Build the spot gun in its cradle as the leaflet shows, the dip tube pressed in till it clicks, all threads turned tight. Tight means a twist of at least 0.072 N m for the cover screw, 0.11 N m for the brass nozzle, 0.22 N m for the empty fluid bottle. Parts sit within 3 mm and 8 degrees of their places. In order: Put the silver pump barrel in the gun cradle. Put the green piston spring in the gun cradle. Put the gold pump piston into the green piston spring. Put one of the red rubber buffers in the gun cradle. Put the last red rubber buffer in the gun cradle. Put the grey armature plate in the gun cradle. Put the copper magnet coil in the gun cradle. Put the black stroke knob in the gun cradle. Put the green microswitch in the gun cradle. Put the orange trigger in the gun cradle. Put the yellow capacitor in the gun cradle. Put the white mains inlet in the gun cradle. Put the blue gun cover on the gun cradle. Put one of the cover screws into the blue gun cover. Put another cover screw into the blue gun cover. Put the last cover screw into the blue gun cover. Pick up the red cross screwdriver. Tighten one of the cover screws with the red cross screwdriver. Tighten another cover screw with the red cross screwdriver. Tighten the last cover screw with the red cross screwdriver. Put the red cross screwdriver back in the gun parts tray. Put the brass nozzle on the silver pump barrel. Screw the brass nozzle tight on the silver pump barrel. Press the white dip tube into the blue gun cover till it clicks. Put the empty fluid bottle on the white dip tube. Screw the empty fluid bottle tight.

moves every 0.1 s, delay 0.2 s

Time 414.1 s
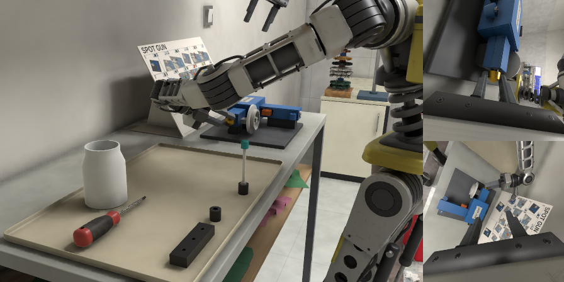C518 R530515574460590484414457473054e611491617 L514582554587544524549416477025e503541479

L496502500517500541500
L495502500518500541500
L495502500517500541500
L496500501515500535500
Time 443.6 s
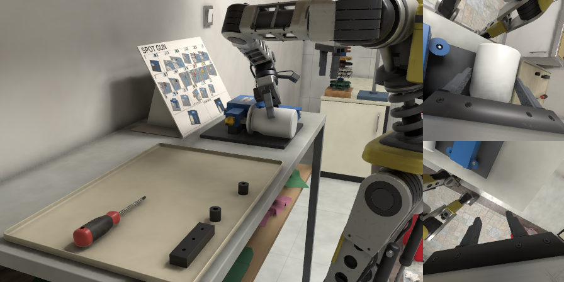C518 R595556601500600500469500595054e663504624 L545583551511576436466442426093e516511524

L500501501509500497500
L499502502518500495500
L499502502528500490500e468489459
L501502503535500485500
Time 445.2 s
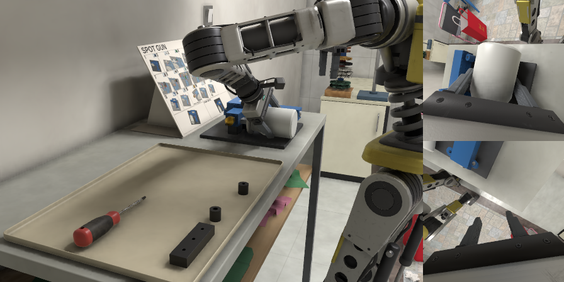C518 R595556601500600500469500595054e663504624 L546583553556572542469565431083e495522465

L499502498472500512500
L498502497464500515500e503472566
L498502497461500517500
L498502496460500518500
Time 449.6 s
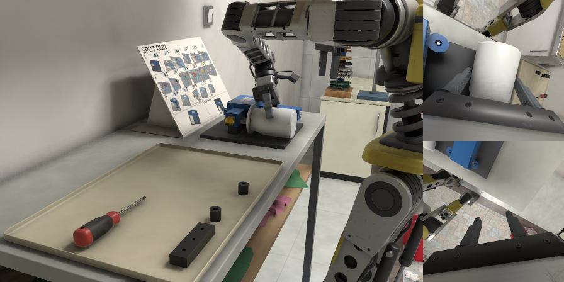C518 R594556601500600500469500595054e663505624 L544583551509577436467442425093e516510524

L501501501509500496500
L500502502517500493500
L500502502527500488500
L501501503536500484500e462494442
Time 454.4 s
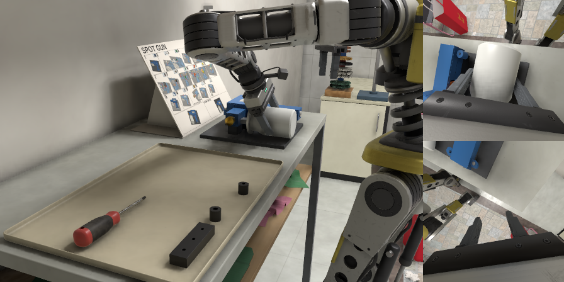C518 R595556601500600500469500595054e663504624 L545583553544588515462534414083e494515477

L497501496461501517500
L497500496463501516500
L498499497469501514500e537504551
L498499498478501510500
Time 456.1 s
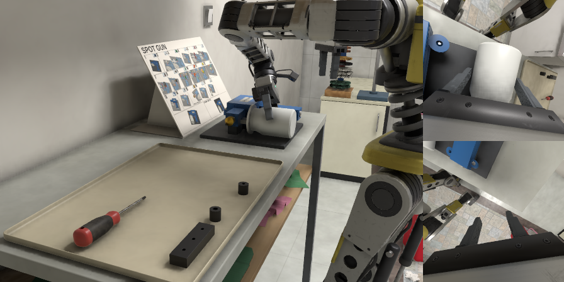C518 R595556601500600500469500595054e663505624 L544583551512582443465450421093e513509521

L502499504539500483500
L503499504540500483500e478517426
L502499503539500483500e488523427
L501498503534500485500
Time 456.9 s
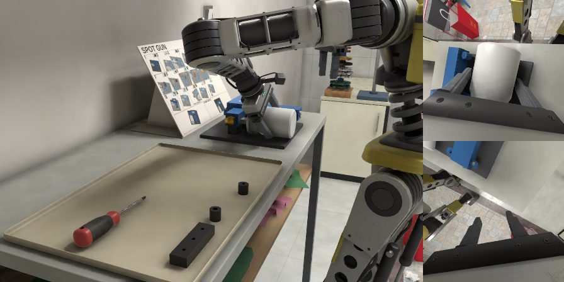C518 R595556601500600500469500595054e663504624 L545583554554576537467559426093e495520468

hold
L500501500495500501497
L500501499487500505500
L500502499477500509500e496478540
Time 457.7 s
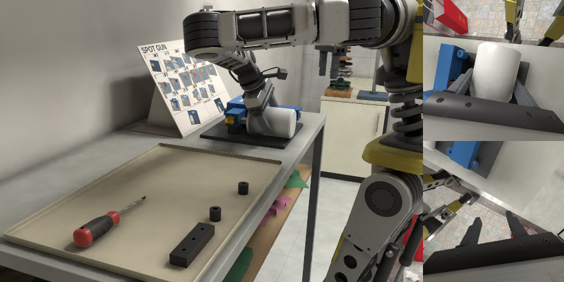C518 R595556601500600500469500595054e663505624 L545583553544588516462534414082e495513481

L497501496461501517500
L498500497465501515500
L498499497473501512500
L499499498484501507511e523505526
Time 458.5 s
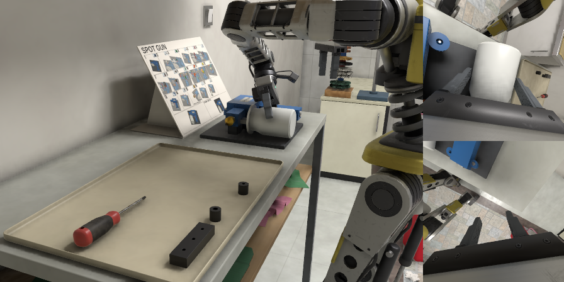C518 R594556601500600500469500595054e663505624 L544583551509577437467442425093e517510524

L500502501515500494500
L500502502525500489500
L501501503536500484500e460493442
L502500504543500481500
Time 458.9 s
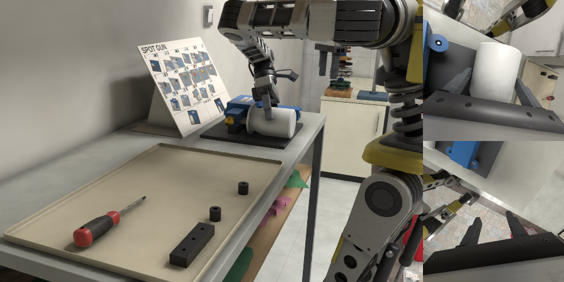C518 R595556601500600500469500595054e663505624 L544583551513582445464452420093e512509520

L502499504544500480500
L502499503539500483500
L501499503530499487500e493519445
L500499502519500492487
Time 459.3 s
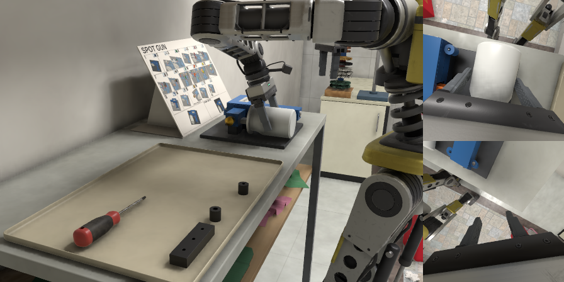C518 R595556601500600500469500595054e663505624 L545583553538593499460516410093e496510490

L500500501508500497500
hold
hold
L500501500496500501500
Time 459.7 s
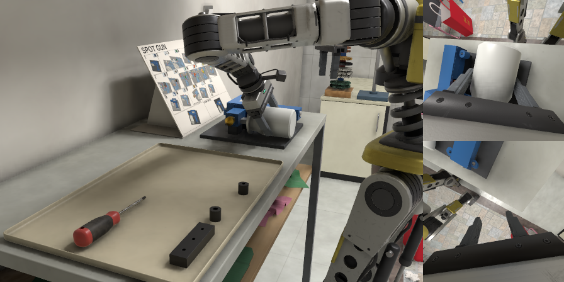C518 R595556601500600500469500595054e663505624 L545583554549583527464548420083e494516474

L500502499489500504496
L500502498480500508500
L499502497471500512500e507479553
L499502497466500514500
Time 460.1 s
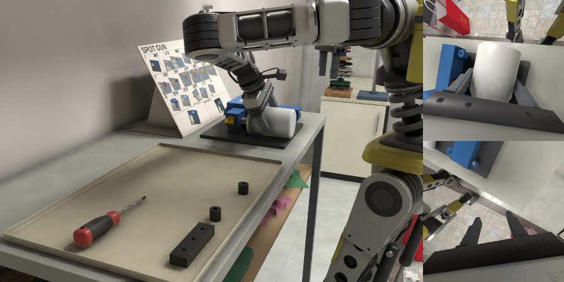C518 R595556601500600500469500595054e663505624 L545583553547586521463541417083e494515477

L499502497465500515500
L499500497469500514500
L499500497477501511500
L499498498485501507507
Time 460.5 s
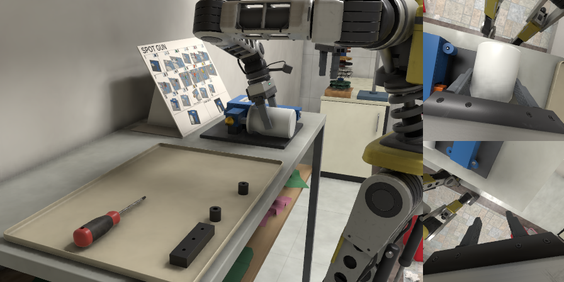C518 R595556601500600500469500595054e663505624 L544583552529593480460493409083e500508502

L499499499491500504505
hold
hold
L499500499498500501500
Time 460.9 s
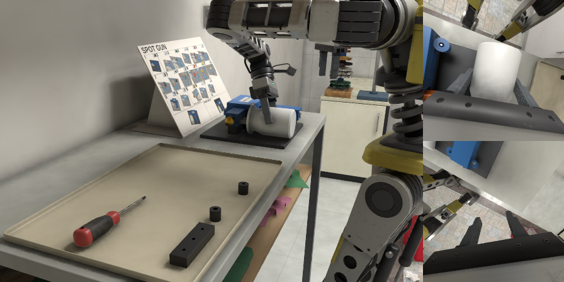C518 R595556601500600500469500595054e663505624 L544583552519589459462468413084e507508513

hold
hold
L499500499498500501512
hold
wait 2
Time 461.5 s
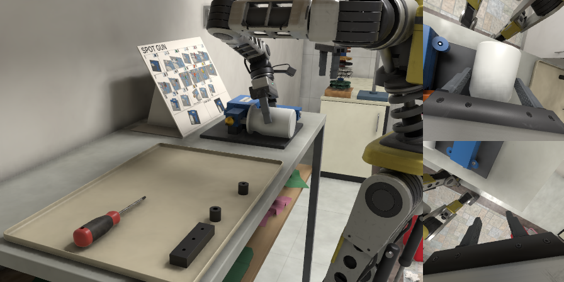C518 R595556601500600500469500595054e663505624 L544583552519589458462467414095e507508513

hold
hold
L499491504e501493503
L497482509e503487504
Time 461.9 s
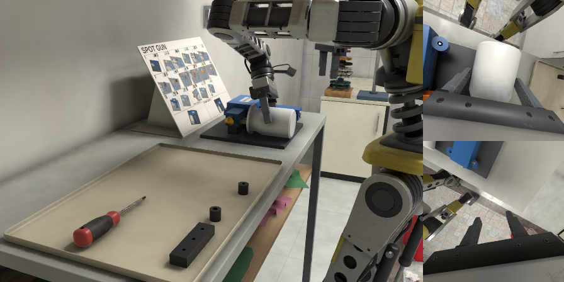C518 R595556601500600500469500595054e663505624 L544583552519588457462466414095e507508514

L495476512
L494474513
L494472513
L495471511500501500515
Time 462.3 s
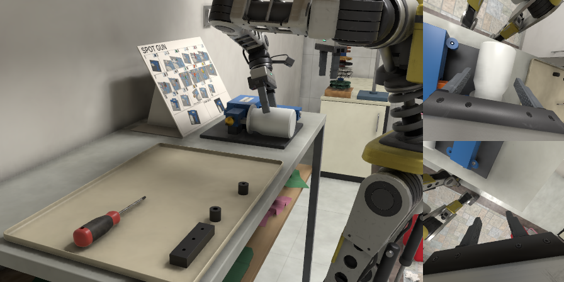C518 R595556601500600500469500595054e663504624 L542575556519588457462466414095e508504515

L498465506
L500461501e501477496
L501467497
L502478496
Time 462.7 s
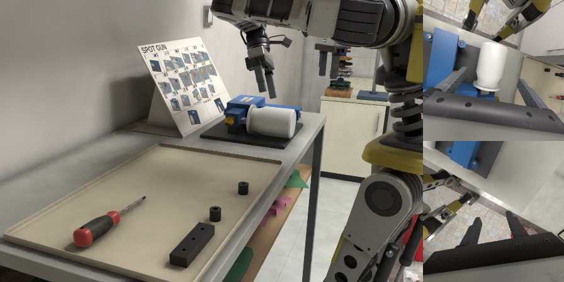C518 R595556601500600500469500595054e663504624 L541561559518588457461466414110e509498516

L501490498
hold
L500500500
hold
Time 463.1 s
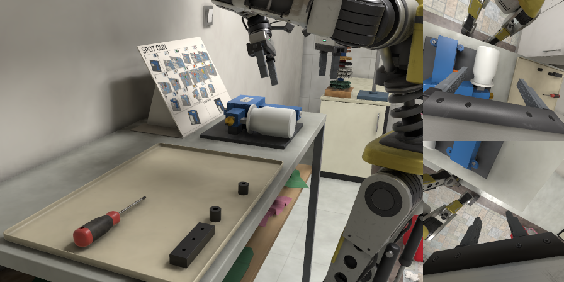C518 R595556601500600500469500595054e663505624 L541552558518588457461466414110e509492514

hold
hold
hold
hold
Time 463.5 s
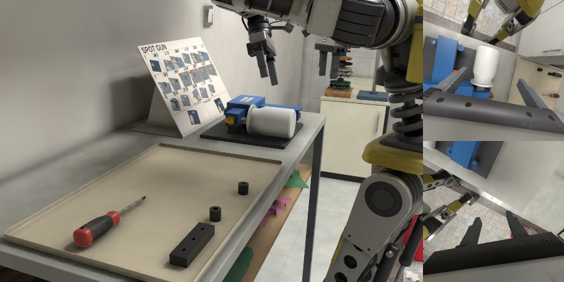C518 R595556601500600500469500595054e663505624 L541552558518588457461466414110e509492514

hold
hold
hold
hold
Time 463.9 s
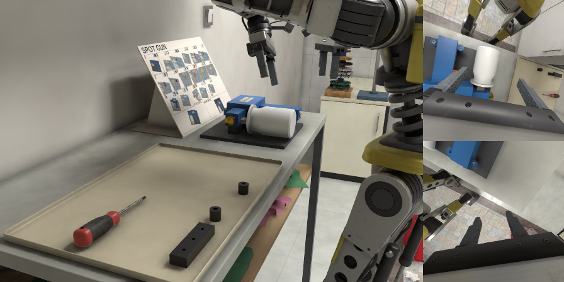C518 R595556601500600500469500595054e663505624 L541552558518588457461466414110e509492514

done
